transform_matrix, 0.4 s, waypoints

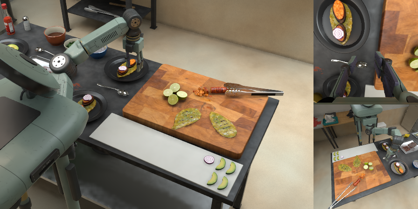R 799 13 130, 1 0 -100, 6 -100 0, 48. Base. Camera -512 -810 1228, 67 36 -66, 48 -88 1
matrix: 0.998 0.057 0.006 0.799 0.057 -0.998 0.004 0.013 0.006 -0.004 -1.000 0.130; gripper: 0.048
base: 0.000 0.000 0.000

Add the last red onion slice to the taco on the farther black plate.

matrix: 0.996 0.089 0.000 0.722 0.089 -0.996 -0.003 -0.122 0.000 0.003 -1.000 0.129
